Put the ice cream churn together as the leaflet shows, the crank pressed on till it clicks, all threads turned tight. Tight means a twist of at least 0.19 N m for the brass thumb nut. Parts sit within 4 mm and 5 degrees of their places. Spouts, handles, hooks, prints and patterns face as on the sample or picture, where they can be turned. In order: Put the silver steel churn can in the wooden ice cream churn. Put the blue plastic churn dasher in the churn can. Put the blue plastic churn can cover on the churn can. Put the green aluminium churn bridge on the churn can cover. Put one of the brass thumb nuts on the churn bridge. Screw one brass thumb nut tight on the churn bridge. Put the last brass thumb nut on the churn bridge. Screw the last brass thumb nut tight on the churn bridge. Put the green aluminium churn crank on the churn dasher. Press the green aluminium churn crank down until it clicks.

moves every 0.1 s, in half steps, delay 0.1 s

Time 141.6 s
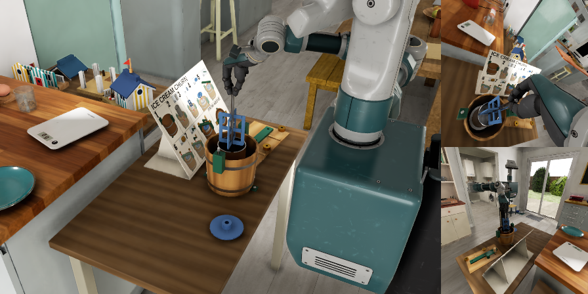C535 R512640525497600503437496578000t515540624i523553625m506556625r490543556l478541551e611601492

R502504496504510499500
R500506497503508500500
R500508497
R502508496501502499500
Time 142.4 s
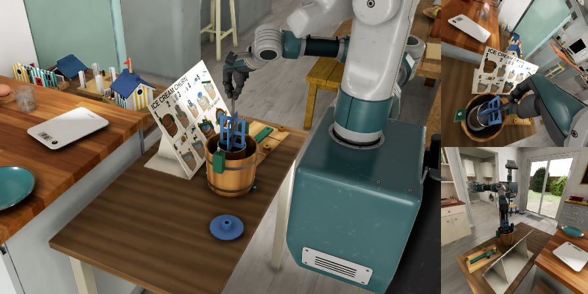C535 R512643525498600506442494582000t515540624i523553625m506556625r490543556l478541551e610601493

R502506496
hold
R500500497
hold
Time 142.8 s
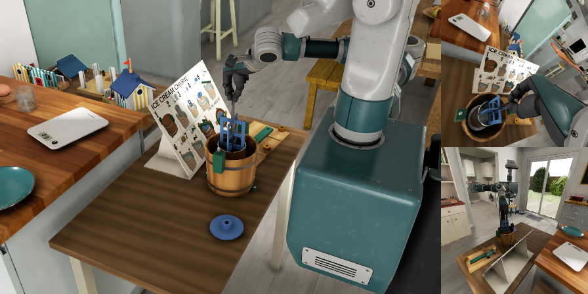C535 R512644525498600506442494582000t515540624i523553625m506556625r490543556l478541551e610601493

hold
R502506496
R502518496
R500536497
R500548497
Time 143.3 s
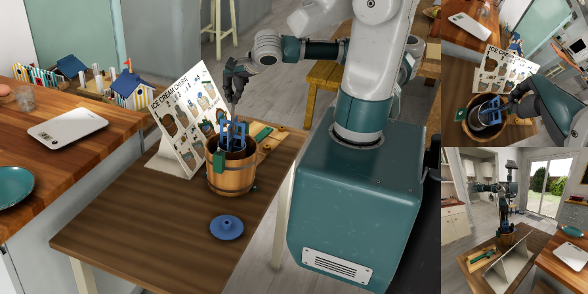C535 R512647525498600506442494581000t515540624i523553625m506556625r490543556l478541551e610601493

R500556497
R502560496
R502560496
R500558497
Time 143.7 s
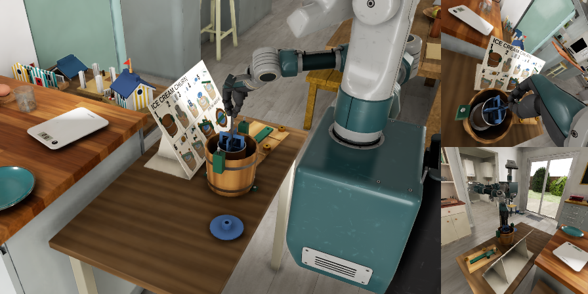C535 R512659525498600506442494581000t515540624i523553625m506556625r490543556l478541551e609601493

R500556497
R502550496
R502536496
R500524497
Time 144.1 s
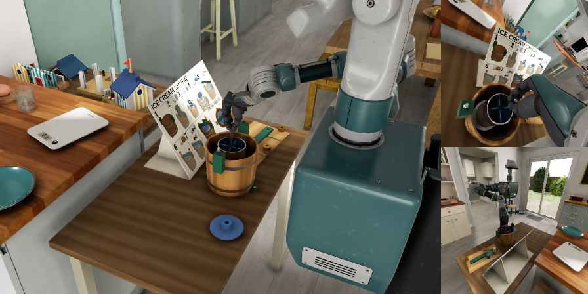C535 R512671525498600507442494581000t515540624i523553625m506556625r490543556l478541551e607602494

R501516499
R500512497
R500506497
hold
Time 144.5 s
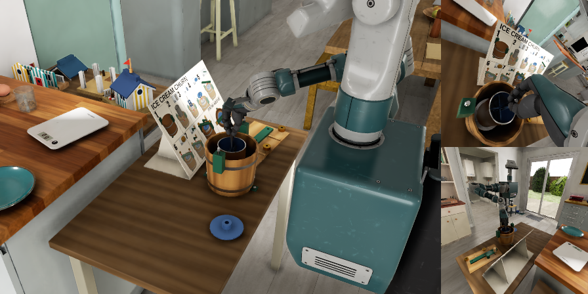C535 R512674525498600507442494581000t515540624i523553625m506556625r490543556l478541551e606602495

hold
Rt499508497m499493496
Rt500503499i500499500m500497499
Rt500499500i500501500m500501500
Rt500499500i500502500
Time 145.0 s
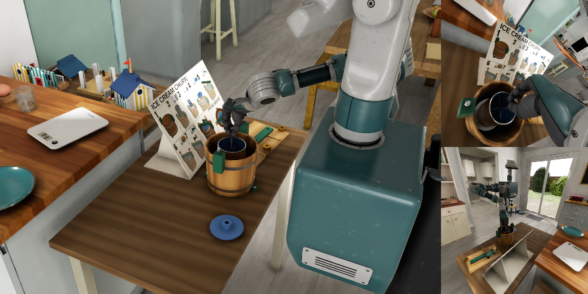C535 R512674525498600507442493581000t515539624i523553625m506556625r490543556l478541551e606602495

Rt500498500i500503500m500502500
Rt500498500i500503500m500502500
Rt500494500i500508500m500506500r500499501l500499501
Rt500491500i500512500m500510500r500499502l501498503
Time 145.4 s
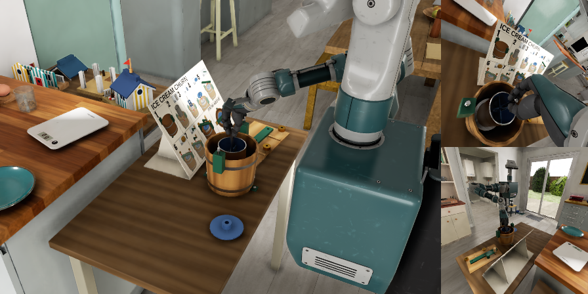C535 R512674525498600507442494582006t515536624i523556625m506559625r490543556l478541551e606602495

Rt500492500i500509500m500507500r500498506l501498505
Rm500503500r500499504
hold
Rr500500502l500500502
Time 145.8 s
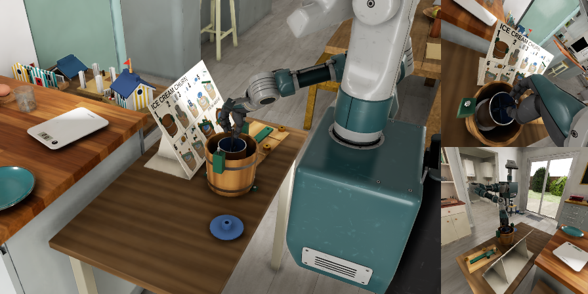C535 R512674525498600507442494581024t515528624i523567625m506567625r490541561l479539556e606602495

hold
R502492496r500500502l500500502
R502482496r500500502l500500502
R500466497r500500502
R500452497r500500502
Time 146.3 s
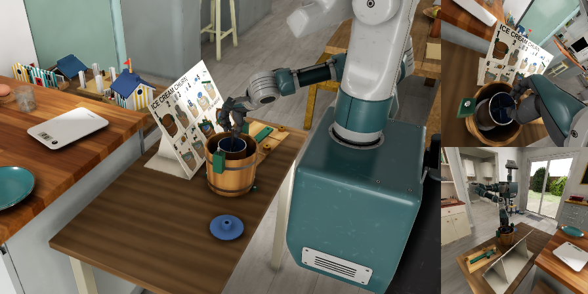C535 R512672525498600507442494582024t515528624i523567625m506567625r490541564l478539559e607602494

R501444499
R501444499r500499501
R500458497
R502472496
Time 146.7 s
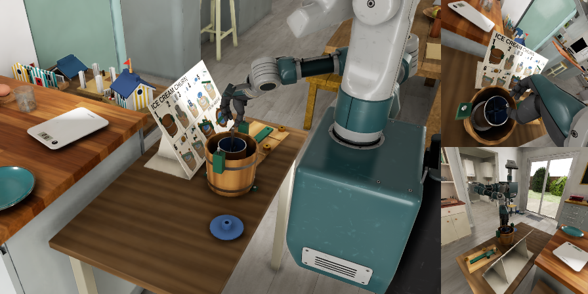C535 R512663525498600507442494582024t515528624i523567625m506567625r490541566l478539559e609601493

hold
R500494497
hold
hold
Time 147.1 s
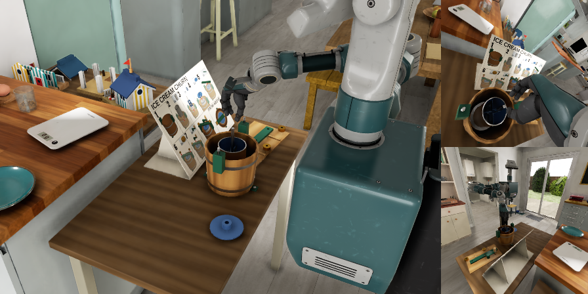C535 R512659525498600507442494582024t515528624i523567625m506567625r490540566l478539559e609600493

hold
Rt500496501i500506502m500496498
Rt500484502i498518503m499484486
Rt500471501i496530501m499479470
Rt500467498i493530497m500483459
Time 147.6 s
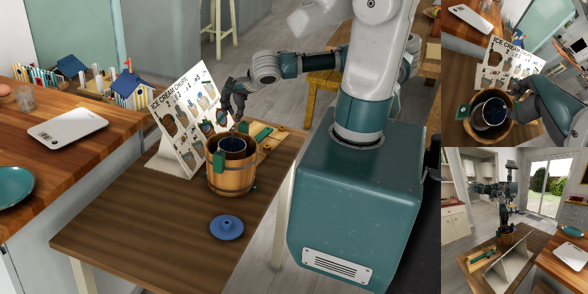C535 R512659525498600507442494582035t515517626i522580628m505555615r490540566l478539559e609600493

Rt501476497i494519496m501493467
Rm501498484
Rt500496499i498503499m500500494
Rm500501497
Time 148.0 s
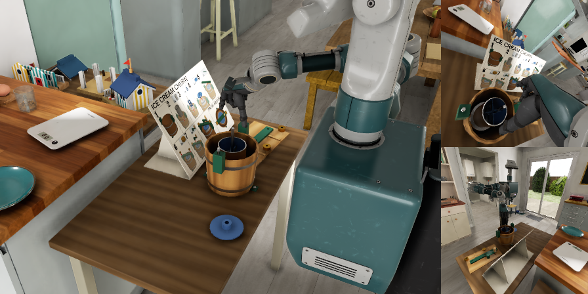C535 R512659525498600507442494582069t515489623i516604624m506543577r490540566l478539559e609600493

hold
B498496500
B495490500
B491482500
B487475500
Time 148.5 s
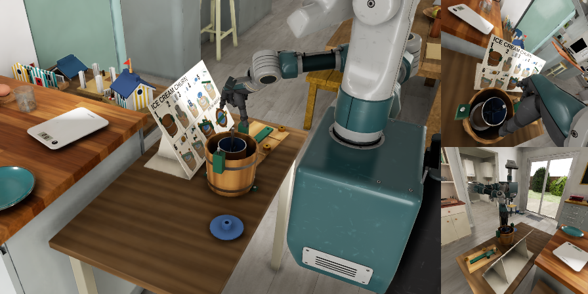C535 R513659526498600507442494581071t515488623i515605624m506544574r490540566l478539559e610600494

B484468500
B481463500
B479458499
B478455499
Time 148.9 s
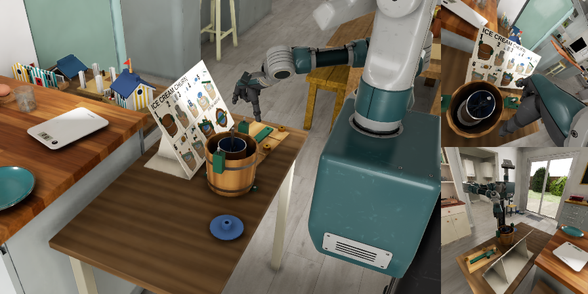C535 R524659534498600507442494582071t515488623i515605624m506544574r490540566l478539559e621600502

B477453499
B476453500
B476453500
B477455500
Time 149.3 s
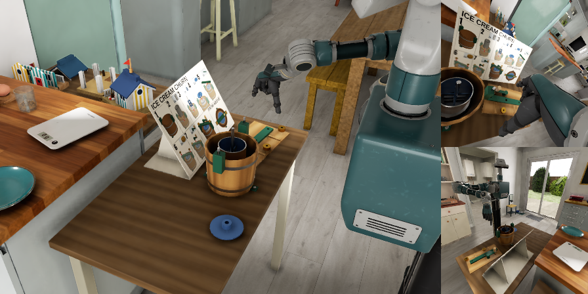C535 R543659549498600506443494582071t515488623i515605624m506544574r490540566l478539559e642600519

B479458500
B481462500
B484466500
B487472500
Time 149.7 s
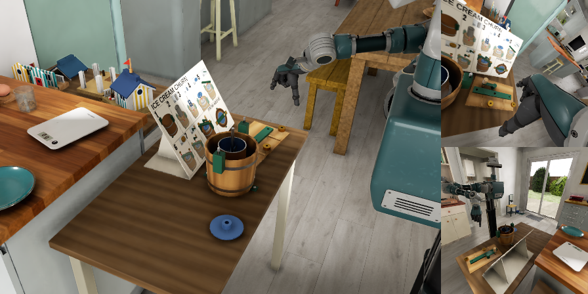C535 R558659561498600507443494582071t515488623i515605624m506544574r490540566l478539559e656600530

B490479500
B493487500
hold
hold
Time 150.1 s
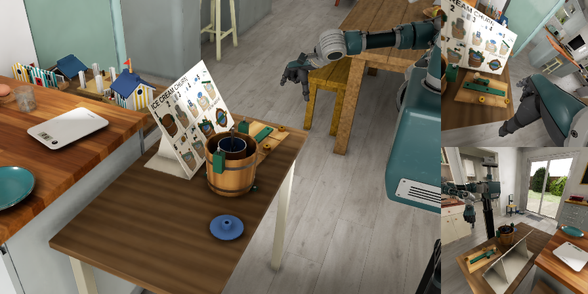C535 R564659566498600506443494582071t515488623i515605624m506544574r490540566l478539559e661600534

hold
hold
hold
hold
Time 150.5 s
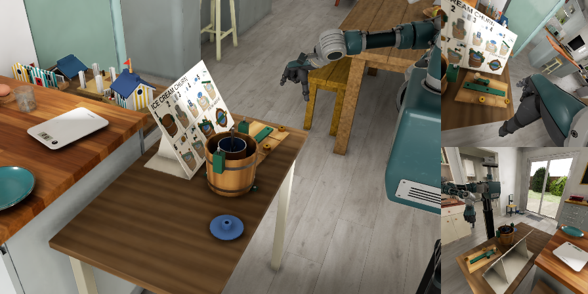C535 R564659566498600507443494582071t515488623i515605624m506544574r490540566l478539559e661600534

hold
hold
hold
R495500488t500504501i500495501
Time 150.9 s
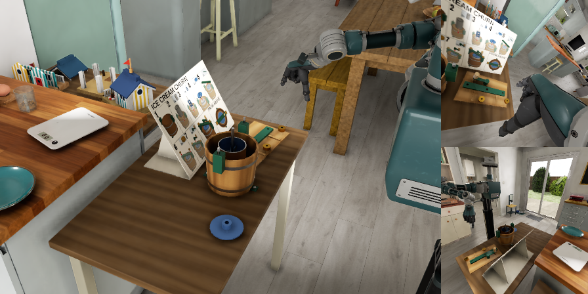C535 R564659566498600507443494582071t515488623i515605624m506544574r490540566l478539559e661600534

R489504478499498501500t500510501i500490501
R477510459497494503500t500512501i500488501
R467516441496492504500t500513500i500491499
R454520421493490504500t500511500i500490500
